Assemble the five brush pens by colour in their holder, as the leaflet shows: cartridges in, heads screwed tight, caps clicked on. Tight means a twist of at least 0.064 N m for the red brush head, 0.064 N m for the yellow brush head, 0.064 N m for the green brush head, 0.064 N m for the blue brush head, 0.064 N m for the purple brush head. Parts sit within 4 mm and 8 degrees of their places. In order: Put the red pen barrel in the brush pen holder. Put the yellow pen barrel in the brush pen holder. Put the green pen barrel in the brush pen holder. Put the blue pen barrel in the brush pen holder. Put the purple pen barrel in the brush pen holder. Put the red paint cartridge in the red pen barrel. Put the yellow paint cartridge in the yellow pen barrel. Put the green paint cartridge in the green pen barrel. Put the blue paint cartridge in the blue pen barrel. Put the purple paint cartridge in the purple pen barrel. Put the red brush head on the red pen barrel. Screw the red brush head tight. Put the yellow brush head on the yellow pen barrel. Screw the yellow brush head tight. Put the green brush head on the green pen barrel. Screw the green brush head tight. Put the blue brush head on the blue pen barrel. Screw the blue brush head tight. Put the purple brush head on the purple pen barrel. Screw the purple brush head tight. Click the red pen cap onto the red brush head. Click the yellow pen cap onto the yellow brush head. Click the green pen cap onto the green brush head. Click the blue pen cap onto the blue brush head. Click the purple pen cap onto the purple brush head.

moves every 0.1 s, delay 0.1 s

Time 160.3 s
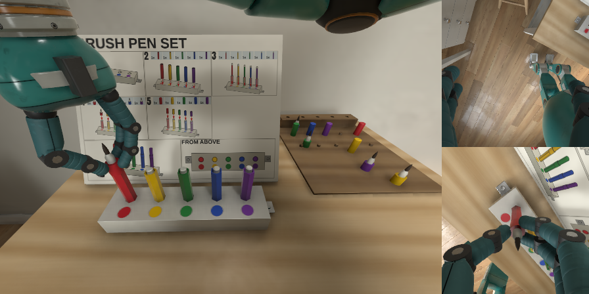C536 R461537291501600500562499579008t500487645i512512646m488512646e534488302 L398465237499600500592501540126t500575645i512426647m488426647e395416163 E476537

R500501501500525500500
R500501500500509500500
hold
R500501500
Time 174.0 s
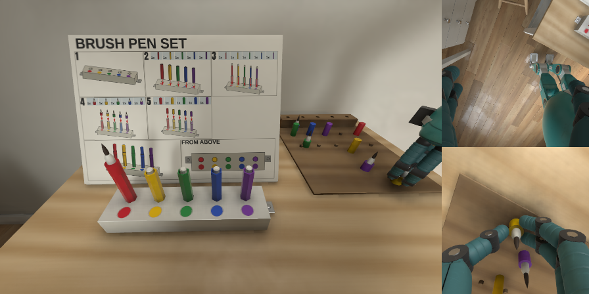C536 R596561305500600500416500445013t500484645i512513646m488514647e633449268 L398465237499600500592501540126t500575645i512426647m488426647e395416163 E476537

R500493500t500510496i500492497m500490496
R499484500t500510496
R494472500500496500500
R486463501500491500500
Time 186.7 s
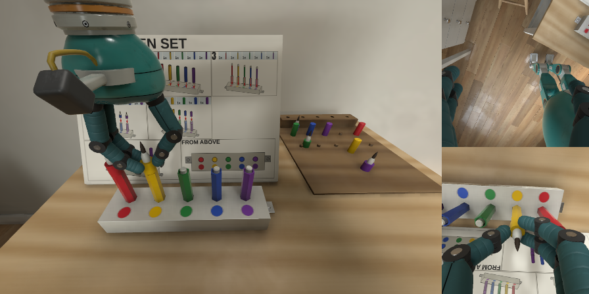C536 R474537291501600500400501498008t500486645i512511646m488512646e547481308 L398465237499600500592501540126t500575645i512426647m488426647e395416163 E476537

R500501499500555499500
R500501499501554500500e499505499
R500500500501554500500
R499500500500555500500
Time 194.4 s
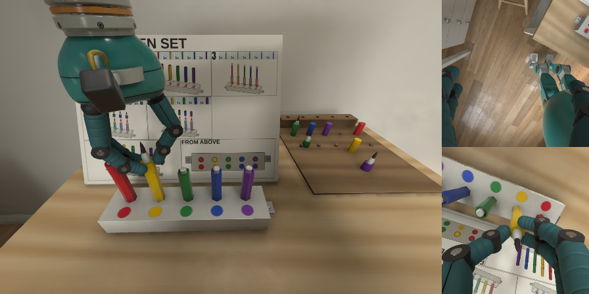C536 R474537292501600499405501468009t500486645i512511646m488512646e547480308 L398465237499600500592501540126t500575645i512426647m488426647e395416163 E476537

R500501499501555499500
R500500499500555500500
R500500499500556500500
R500501499500555500500
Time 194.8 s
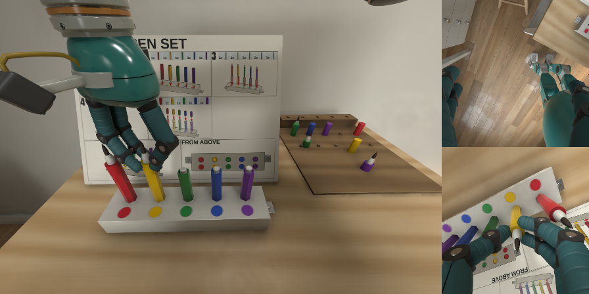C536 R474538291501600500412501547009t500486645i512511646m488512646e546483308 L397465237499600500592501540126t500575645i512426647m488426647e395416163 E476537

R499501500500555500500
R499501500500555500500e499506498
R499500500500555499500
R499500500500555499500
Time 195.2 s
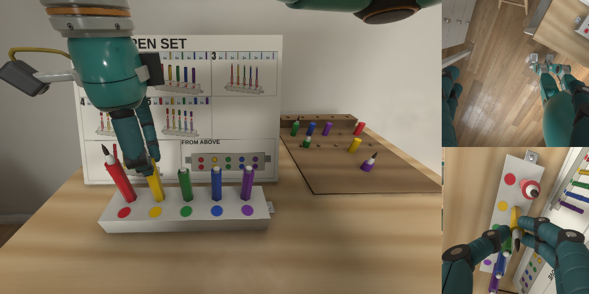C536 R474538291501600500473501596009t500486645i512511646m488512646e546486307 L398465237499600500592501540126t500575645i512426647m488426647e395416163 E476537

R499501500501555500500
R499501500501554500500
R500500500500549500500
R500501501500542500500
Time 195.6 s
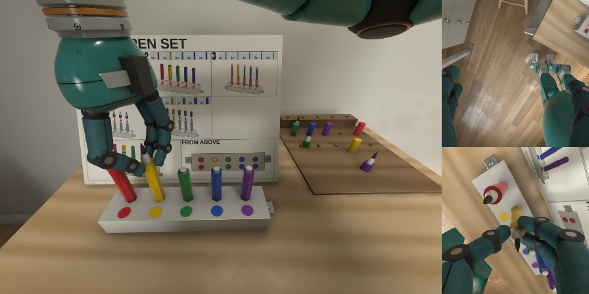C536 R473538291501600500551500586008t500486645i512511646m488512646e545491305 L398465237499600500592501540126t500575645i512426647m488426647e395416163 E476537

R500501500500525500500
R500501500500509500500t500511496i500492497m500489496
Rt500513495i500491497m500487495
Rt500514494i500490496
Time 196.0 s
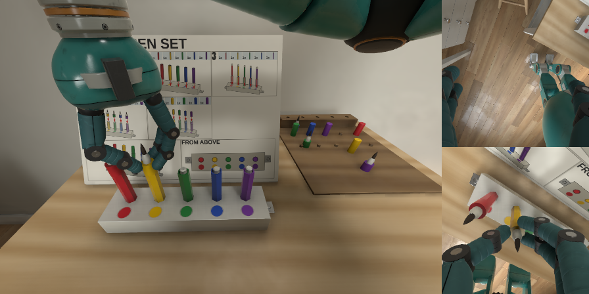C536 R473538291501600499581500559009t500486645i512511646m488512646e545493304 L398465237499600500592501540126t500575645i512426647m488426647e395416163 E476537

Rt500511496i500493497m500490496
R500500500t500504499i500498499m500497499
R500499500t500499500i500501500m500501500
Rt500498500i500502500m500502500
R500498500500497500500t500497500i500503500m500503500
R500496500500483500500t500497500i500503500m500503500
R500494499500467500500e500484506
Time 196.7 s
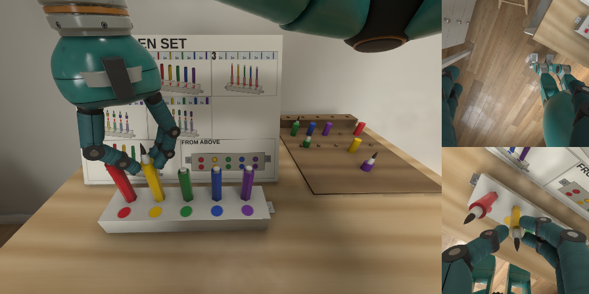C536 R473537291501600499580500560014t500483645i512513646m488515646e545493304 L398465237499600500592501540126t500575645i512426647m488426647e395416163 E476537

R500495499500455500500t500499500i500503500m500502500e502473509
R501495500500449500500i500503500m500502500e502476507
R501497500500447500500e502485504
R501500500499447500500t500499500i500502500
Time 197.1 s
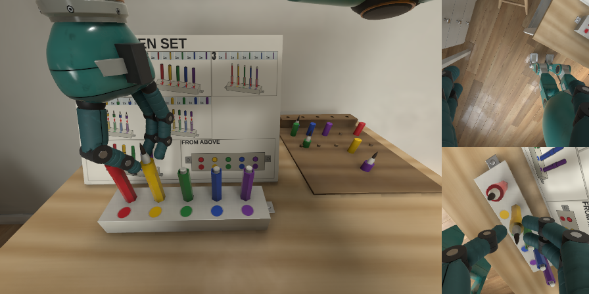C536 R473535291501600500531500595019t500481645i512516646m488517646e545484307 L398465237499600500592501540126t500575645i512426647m488426647e395416163 E476537

R501500500499446500500
R501500501500446500500
R501500501500446500500
R501500501499446500500
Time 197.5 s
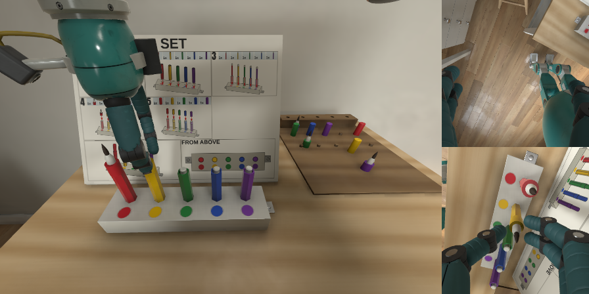C536 R474535291501600500454500589021t500480645i512518646m488518646e546481308 L398465237499600500592501540126t500575645i512426647m488426647e395416163 E476537

R501500501499446500500
R500500501500446500500
R500500501500446501500e501491502
R500500500499446500500
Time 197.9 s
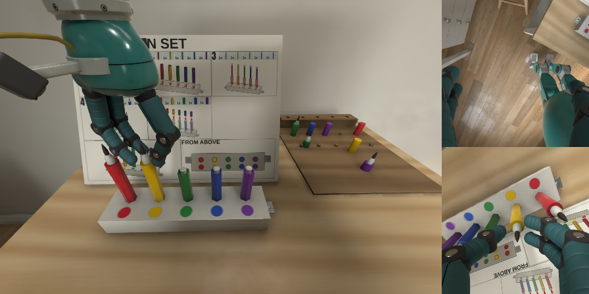C536 R474535291501600500404501529021t500480645i512518646m488518646e546479309 L398465237499600500592501540126t500575645i512426647m488426647e395416163 E476537

R500500501499446500500
R499500501500447500500
R500500501500447500500
R499500501500446500500
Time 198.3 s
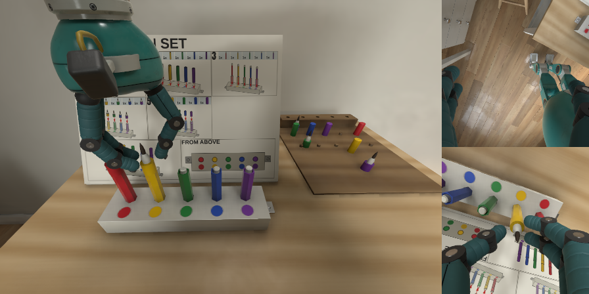C536 R474535292501600500412501452021t500480645i512518646m488518646e546476309 L398465237499600500592501540126t500575645i512426647m488426647e395416163 E476537

R499500501500446500500
R499499501500446500500
R499500500499447500500
R499501500499446500500
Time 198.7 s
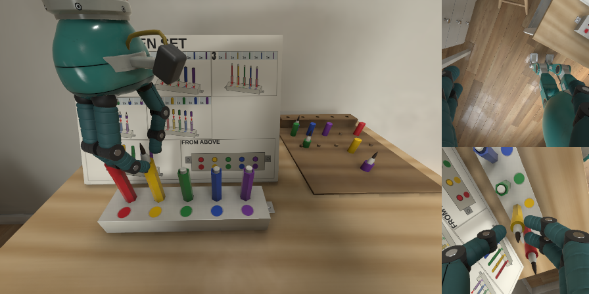C536 R474535292501600500474500403021t500480645i512518646m488518646e546474309 L398465237499600500592501540126t500575645i512426647m488426647e395416163 E476537

R499502500500446500500
R499503500500447500500
R499505499500452500500
R499506499500459501500
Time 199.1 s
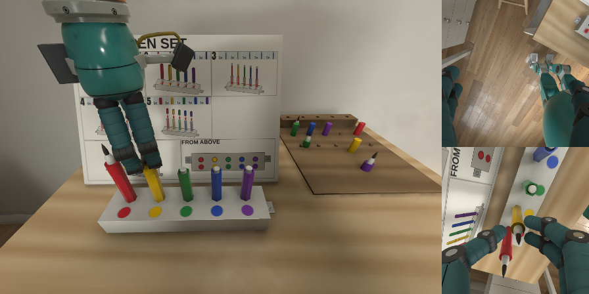C536 R473536292501600500550499414021t500480645i512518646m488518646e545474309 L398465237499600500592501540126t500575645i512426647m488426647e395416163 E476537

R500504500500476501500
R500502500500491500500
hold
R500500500
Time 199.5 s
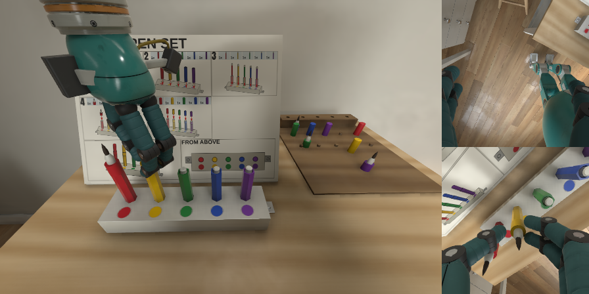C536 R473537292501600500580499439021t500480645i512518646m488518646e545474309 L398465237499600500592501540126t500575645i512426647m488426647e395416163 E476537

Rt500504500i500497500m500496500
Rt500505500i500496500m500495500
hold
Rt500505500i500496500m500495500
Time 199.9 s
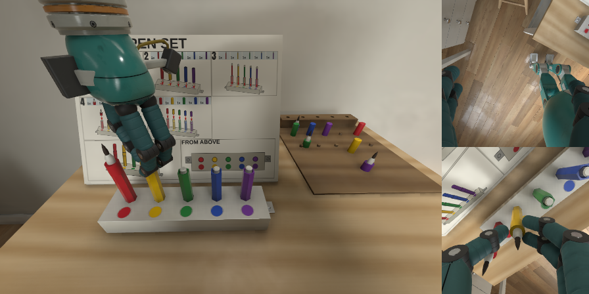C536 R473537292501600500580499439016t500483645i512516646m488516647e545474309 L398465237499600500592501540126t500575645i512426647m488426647e395416163 E476537

Rt500500501i500496500m500495500
Rt500499500i500496500m500500499
Rt500505498i500498499m500497498
Rt500512495i500495498m500493497
Rt500516493i500492496m500490496
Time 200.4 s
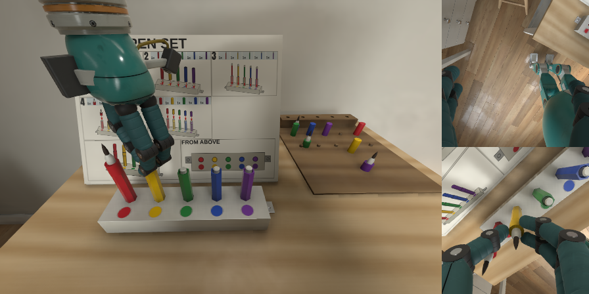C536 R473537292501600500580499439012t500484646i512513647m488513646e545474309 L398465237499600500592501540126t500575645i512426647m488426647e395416163 E476537

Rt500512495i500493497m500491497
R500500500500503500500t500510496
R500501500500518500500
R501501500500534500500
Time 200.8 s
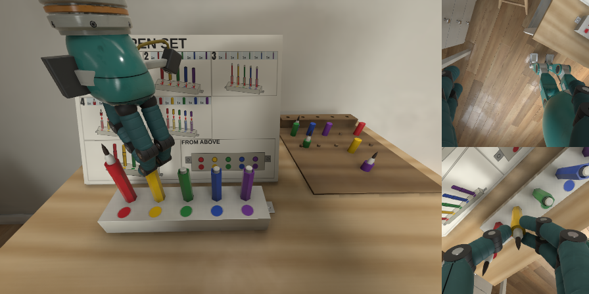C536 R473537292501600500579499438009t500487645i512513646m488513646e545474309 L398465237499600500592501540126t500575645i512426647m488426647e395416163 E476537

R501501501500547500500
R501501501500554500500
R501501500500556500500t500511495i500492497m500490497
R501501500500556500500t500513494i500491496m500489496
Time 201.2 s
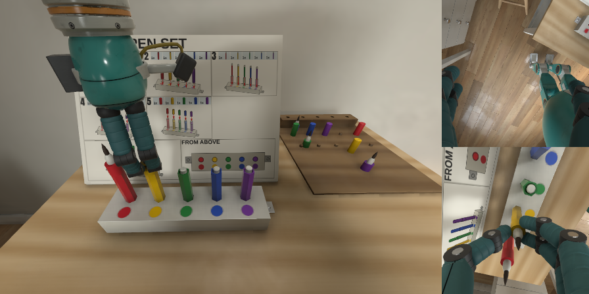C536 R474538292501600500526499403009t500487645i512513646m488513646e546476309 L398465237499600500592501540126t500575645i512426647m488426647e395416163 E476537

R501501500500557499500t500514494i500490496m500488496
R501501500500557499500t500515493i500489496m500487495
R501501500501557500500
R501501499501556500500e501504499
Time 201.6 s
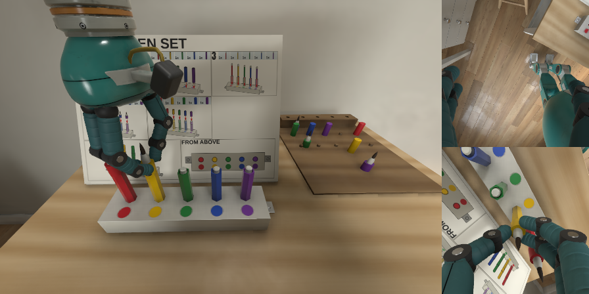C536 R474538292501600499455500411009t500487645i512513646m488513646e546479309 L398465237499600500592501540126t500575645i512426647m488426647e395416163 E476537

R501501499500557500500
R500501499500557500500
R500501499500557499500
R500501499500556499500
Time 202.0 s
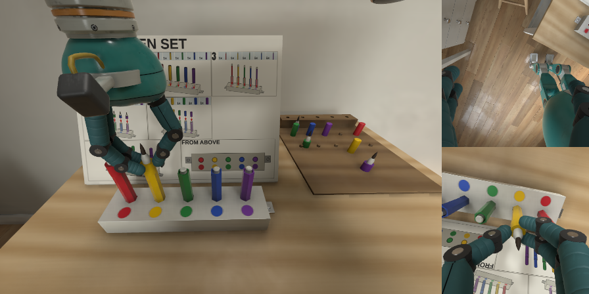C536 R474538291501600500401501485008t500487645i512512646m488512646e547482308 L398465237499600500592501540126t500575645i512426647m488426647e395416163 E476537

R500501500500551500500
R499501500501544500500
R500501500501526500500
R500500501500510500500
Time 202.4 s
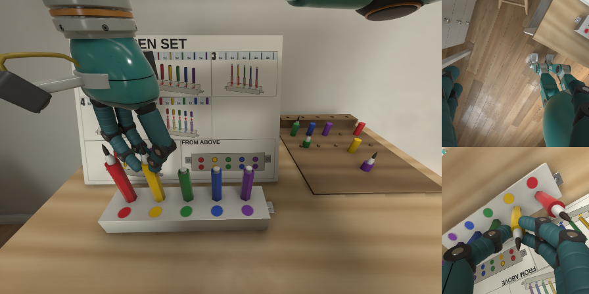C536 R474538291501600500417501555008t500487645i512511646m488513646e546486307 L398465237499600500592501540126t500575645i512426647m488426647e395416163 E476537

Ri500493497
hold
R500500501500502500500
R500500501500512500500
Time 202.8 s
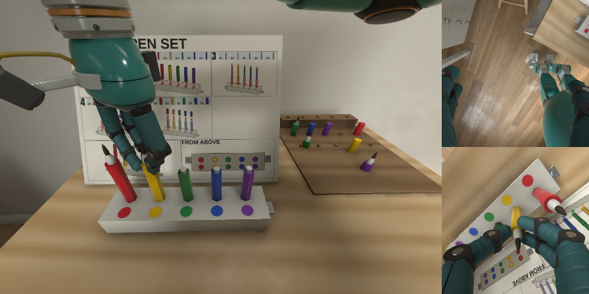C536 R474538291501600500422501562008t500487645i512510645m488513646e546486307 L398465237499600500592501540126t500575645i512426647m488426647e395416163 E476537

R500500501500523500500
R500501501500529500500
R500501501501528499500e499501500
R501500501501518499500i500496499m500484494
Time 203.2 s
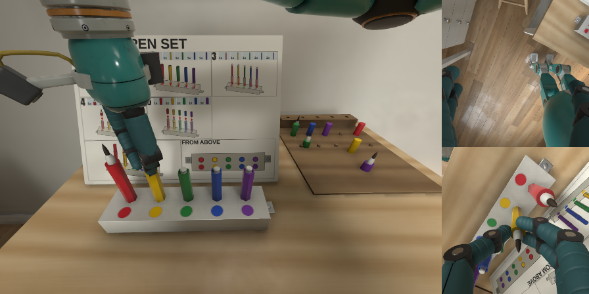C536 R474538291500600499442501581007t500487645i512508645m488514647e546488306 L397465237499600500592501540126t500575645i512426647m488426647e395416163 E476537

R501500502500507500500
Ri500499499m500483493
R501500502500501500500
hold
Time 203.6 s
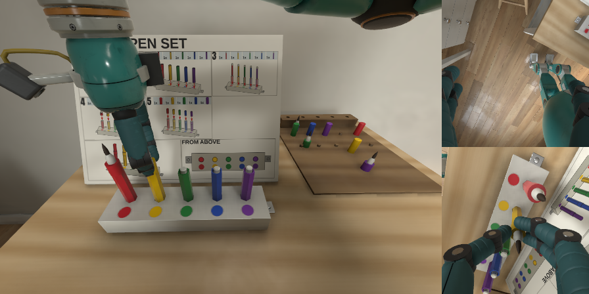C536 R474538291501600500455501589006t500488645i512507645m488515647e546488306 L398465237499600500592501540126t500575645i512426647m488426647e395416163 E476537

hold
Rt500511496m500486495
Rt500504499i500499500m500495499
Rt500499500i500501500m500501500
Rt500498500i500503500m500502500
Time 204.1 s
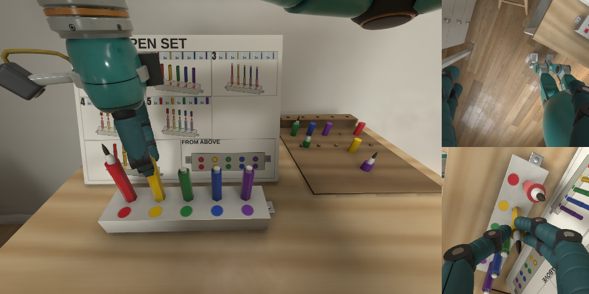C536 R474538291501600500455501590007t500487645i512507644m488515647e546488306 L398465237499600500592501540126t500575645i512426647m488426647e395416163 E476537

Rt500497499i500504500m500503499
Rt500496500i500506501m500504500
Rt500493500i500512502m500505500
Rt500495500i500513502m500503500
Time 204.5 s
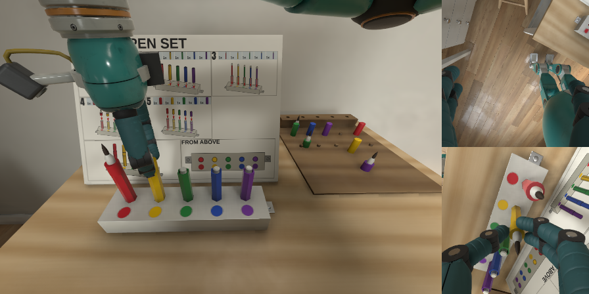C536 R474538291501600500456501590014t500483645i512510644m488519647e546488306 L398465237499600500592501540126t500575645i512426647m488426647e395416163 E476537

Rt500497500i500509501
Ri500503501
R500498499
R500488499
